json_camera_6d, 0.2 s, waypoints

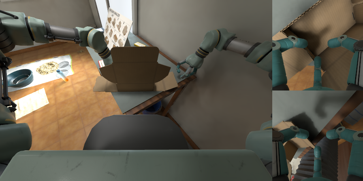R 302 -100 604, -31 62 72, 50 75 -43, 42, tips 0 -29 133, 25 15 132, -25 15 132. L -89 -100 573, 42 54 73, 91 -22 -35, 47, tips 0 32 132, 27 -16 133, -27 -16 133. Base. Head 0 54. Camera 495, 0 -59 -81
{"right": {"position": [0.302, -0.100, 0.604], "rotation": [0.808, -0.232, 0.542, 0.504, 0.748, -0.431], "gripper": 0.042, "thumb": [0.000, -0.029, 0.133], "index": [0.025, 0.015, 0.132], "middle": [-0.025, 0.015, 0.132]}, "left": {"position": [-0.089, -0.100, 0.573], "rotation": [0.028, -0.812, 0.583, 0.909, -0.222, -0.353], "gripper": 0.047, "thumb": [0.000, 0.032, 0.132], "index": [0.027, -0.016, 0.133], "middle": [-0.027, -0.016, 0.133]}, "base": [0.000, 0.000, 0.000], "head": [-0.003, 0.937]}

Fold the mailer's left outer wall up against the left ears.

{"right": {"position": [0.300, -0.087, 0.619], "rotation": [0.810, -0.229, 0.540, 0.500, 0.750, -0.433], "gripper": 0.041, "thumb": [0.000, -0.029, 0.133], "index": [0.025, 0.015, 0.133], "middle": [-0.025, 0.015, 0.132]}, "left": {"position": [-0.088, -0.097, 0.577], "rotation": [0.028, -0.809, 0.587, 0.906, -0.229, -0.357], "gripper": 0.049, "thumb": [0.000, 0.032, 0.132], "index": [0.027, -0.019, 0.133], "middle": [-0.029, -0.017, 0.134]}, "base": [0.000, 0.000, 0.000], "head": [-0.006, 0.936]}
